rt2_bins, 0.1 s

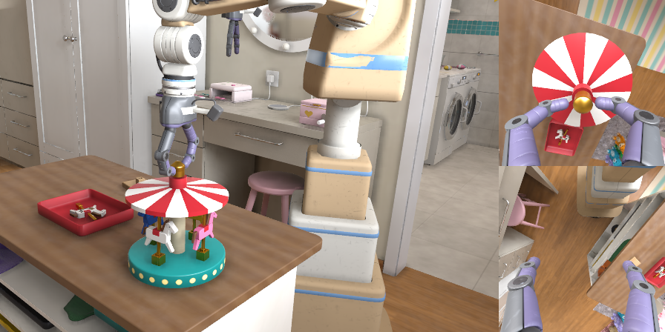R 364 -186 1093, 0 0 -100, 0 100 0, 126, tips 0 -74 146, 0 74 147. L 334 525 903, 0 0 -100, 21 98 0, 36, tips 0 26 130, 0 -26 131. Base. Camera 96 1317 1177, 12 -95 -30, -99 -14 5

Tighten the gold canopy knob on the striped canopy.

0 128 128 128 128 128 128 0 128 128 128 128 128 128 128 128 128 128 128 170 182 128 128 128 128 128 128 128 128 128
